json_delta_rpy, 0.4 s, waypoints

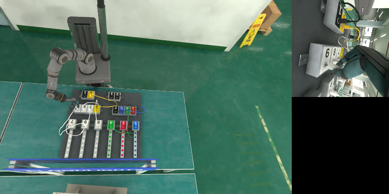R 405 -94 70, 64 31 -70, -43 90 1, 3, tips 14 28 104, 13 49 106, 6 38 53. Base. Camera 997 194 1366, -44 20 -88, 14 98 15

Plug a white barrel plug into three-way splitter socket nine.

{"arm": {"position": {"x": -0.1, "y": 0.2, "z": -4.8}, "rotation": {"roll": 0.0, "pitch": -0.2, "yaw": -10.0}, "grip": 0.01, "thumb": {"thumb_x": 0.6, "thumb_y": 11.1, "thumb_z": -3.1}, "index": {"index_x": 2.0, "index_y": -11.5, "index_z": -4.0}, "middle": {"middle_x": -0.1, "middle_y": -1.1, "middle_z": 1.1}}}
